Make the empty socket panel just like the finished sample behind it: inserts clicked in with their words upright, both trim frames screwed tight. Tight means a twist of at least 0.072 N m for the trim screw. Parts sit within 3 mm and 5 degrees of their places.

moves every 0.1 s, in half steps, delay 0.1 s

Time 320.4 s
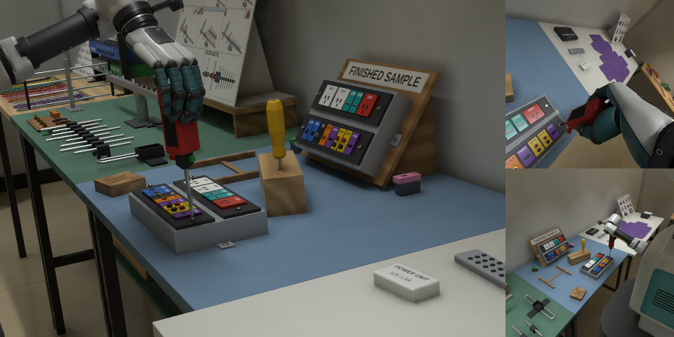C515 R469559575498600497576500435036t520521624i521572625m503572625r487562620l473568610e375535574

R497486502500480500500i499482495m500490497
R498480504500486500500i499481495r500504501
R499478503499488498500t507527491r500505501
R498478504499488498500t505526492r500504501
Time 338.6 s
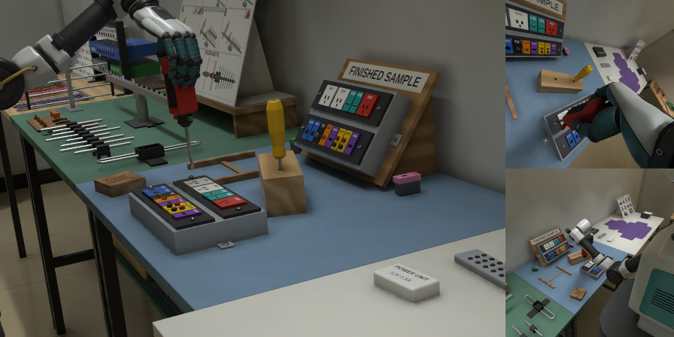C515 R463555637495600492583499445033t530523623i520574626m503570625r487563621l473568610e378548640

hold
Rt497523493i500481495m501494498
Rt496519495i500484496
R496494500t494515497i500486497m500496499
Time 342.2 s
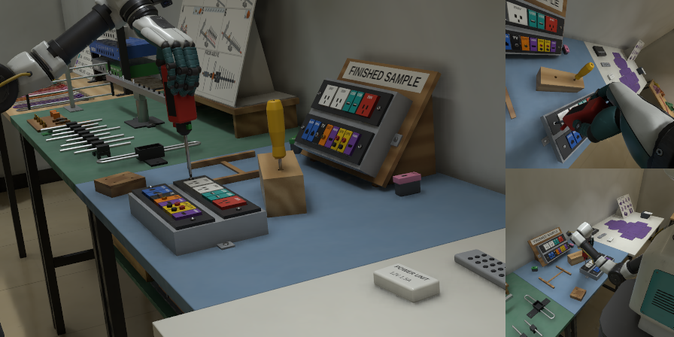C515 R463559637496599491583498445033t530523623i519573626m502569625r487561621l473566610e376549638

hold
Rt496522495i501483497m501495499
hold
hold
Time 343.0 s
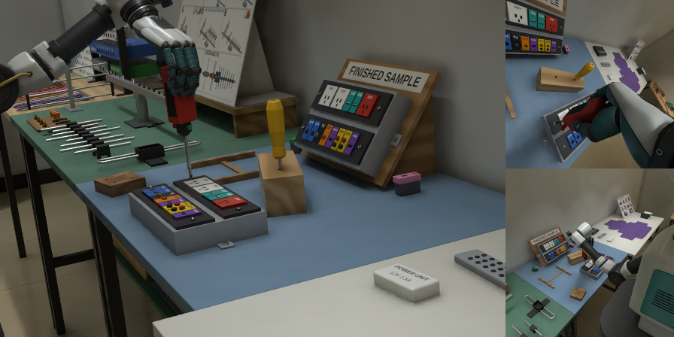C515 R463559637496599491583498445034t529522624i520573626m502569625r488562621l473566610e376549638

Rt497517496i500487497r500499500
Rt498519495
Rt500522494i500486497m501495498
Rt502526493i500486497m501494498r500498499
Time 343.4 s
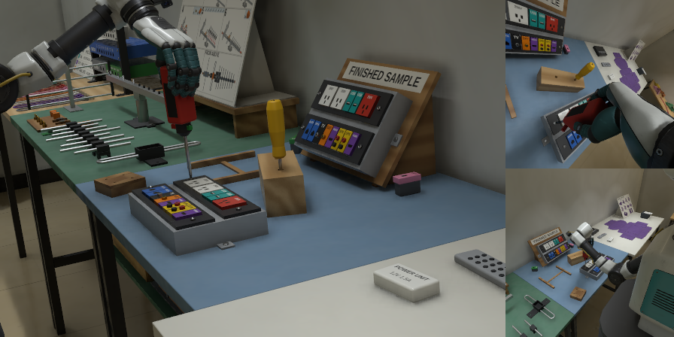C515 R463559637496599491584498445035t525520624i520572626m502570626r488563622l473566610e376549638

Rt504530491i500484497m501492498
Rt507533489i499483496m500490497r500497499
Rt509532489i499485496
Rt510530491i498486497r500499500
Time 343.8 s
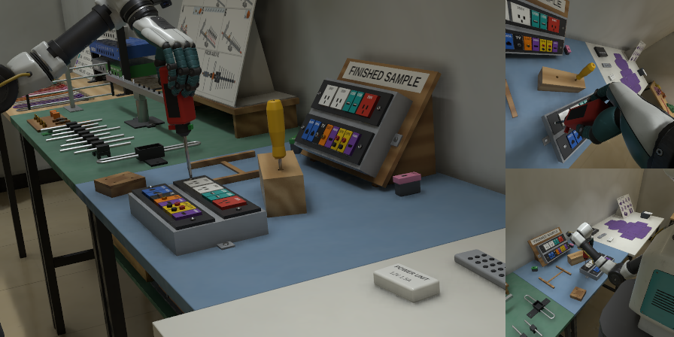C515 R463559637496599491585498447037t519520625i522570626m503572626r487561621l473566610e376550638

Rt509528492i498488497m499490497r500501500
Rt509527493i498489498r500502500
Rt508525494i499490498m500491498
Rt508523494m500492498r500499500
R496506498500500500500t507522495i499491498r500499500
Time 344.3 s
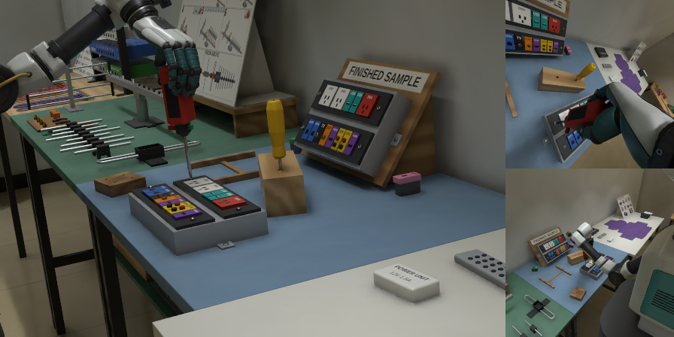C515 R463559637496599491585498447037t518519625i521571626m503573626r487562621l473566610e376550638

R496500498500482500500m500491498
R497496499498460501500t509525493i499489497r500501500
R499494498498452501500t509527492i499487497m500490497
R500492500500456500500t506527492i499485496
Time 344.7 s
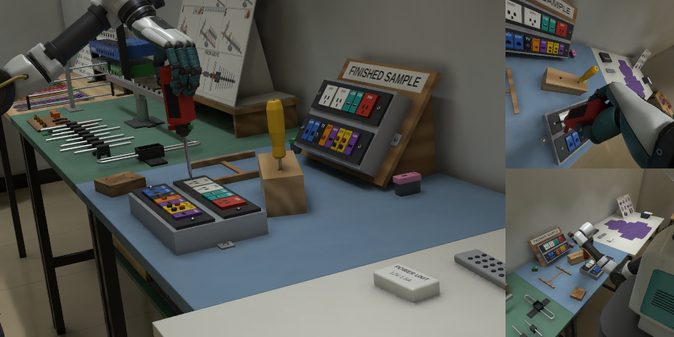C515 R463559637498599490593498463036t524521624i521573626m502572626r487561621l473566610e374552634

R498486501500468500500t504528491i499481495m501490497r500501501
R497480502500478500500
R497478502499486498500t500525493m501492498
R497478502501488497500t498523494i500482496m501494498
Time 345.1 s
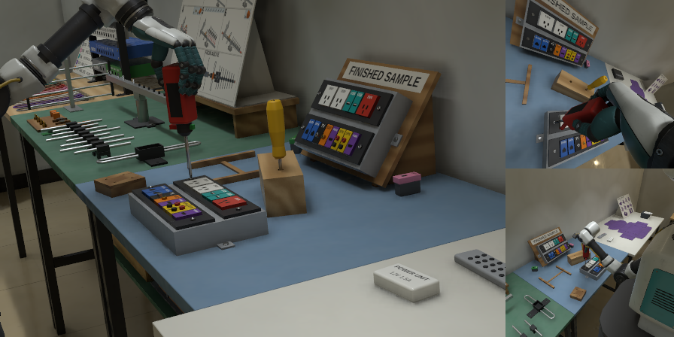C515 R463558636499599489599499484032t532524623i519573626m502569625r487562622l473566610e374552630

R497490502500486500500t495519495i501484496r500501500
R497494499500486500500t493516496i501486497m501496498
Rt491513498i501487498m501497499
Rt491512498i501488498
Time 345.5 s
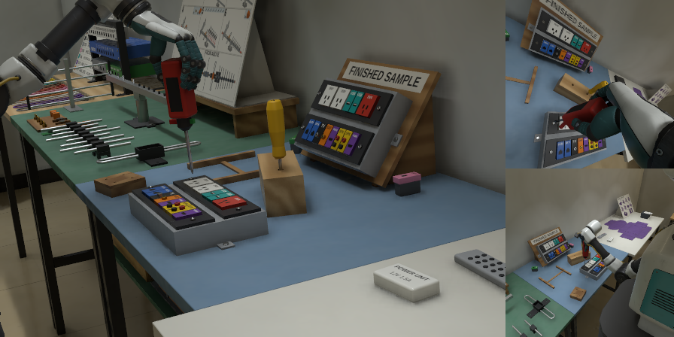C515 R463557636501599489600499493033t532523624i519573626m502569625r487563622l473566610e374552627

Rt493514498
Rt496515497r501499500
hold
R505486501t497515497i500490498
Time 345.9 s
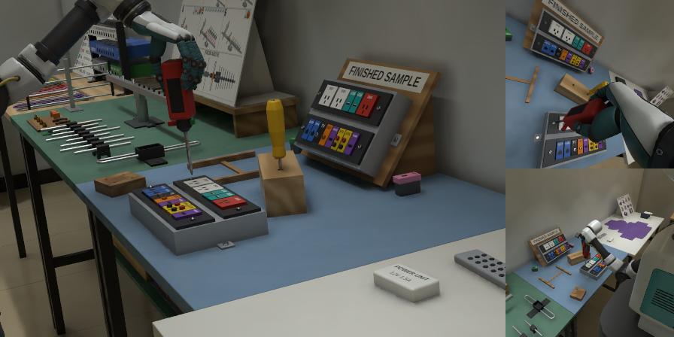C515 R463557636501599489600499493035t527521625i520572626m503570626r487563622l473566610e374552627

R520474502500498500500t496514497
R544464504500494500500t497515497
R576466506498490501500
R602472506498488501500t498517496i500489498
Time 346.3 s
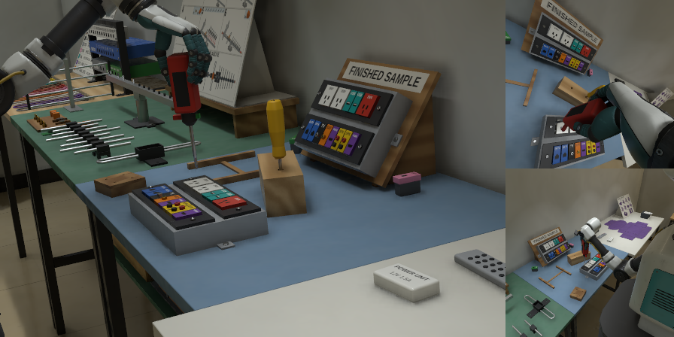C515 R470553637501599490600499496035t527521625i520572626m503570626r488563622l473566610e383547628

R615484508498488501500
R616490507498488501500
R607494508497488499500t498518496r500499499
R589492507499490498500
